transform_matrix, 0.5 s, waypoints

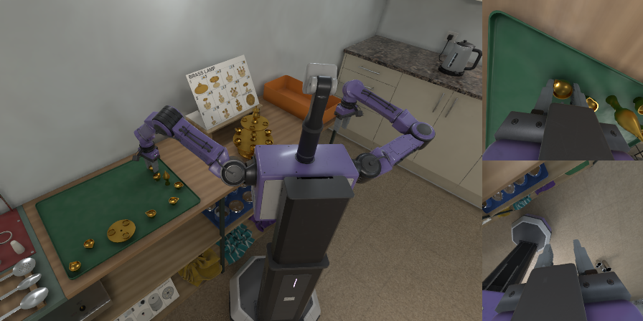R 456 -308 1029, 0 0 -100, 42 -91 0, 42. L 395 634 831, 0 -1 -100, -61 -79 0, 36. Base. Camera -675 296 1832, 74 -8 -67, -7 -100 4
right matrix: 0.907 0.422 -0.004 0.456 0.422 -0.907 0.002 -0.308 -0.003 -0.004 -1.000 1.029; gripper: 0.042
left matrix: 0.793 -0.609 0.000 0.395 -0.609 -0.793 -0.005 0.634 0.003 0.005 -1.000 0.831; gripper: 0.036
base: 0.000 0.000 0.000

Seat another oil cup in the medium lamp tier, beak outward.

right matrix: 0.907 0.422 -0.004 0.456 0.422 -0.907 0.003 -0.309 -0.003 -0.004 -1.000 1.029
left matrix: 0.772 -0.636 0.002 0.428 -0.636 -0.772 0.000 0.572 0.002 -0.001 -1.000 0.923; gripper: 0.000
